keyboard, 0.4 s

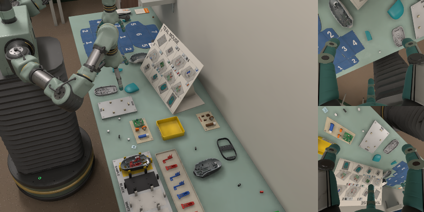R -183 894 1114, 1 97 22, -40 -20 89, 142, tips 0 -82 147, 71 41 147, -71 41 147. L -234 928 1476, 0 100 0, 32 0 -95, 142, tips 0 82 147, 71 -41 147, -71 -41 147. Base. Camera 1175, 1 70 72, 100 -1 0

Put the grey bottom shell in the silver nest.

R> a4 r17 w36 k5 q23 l3
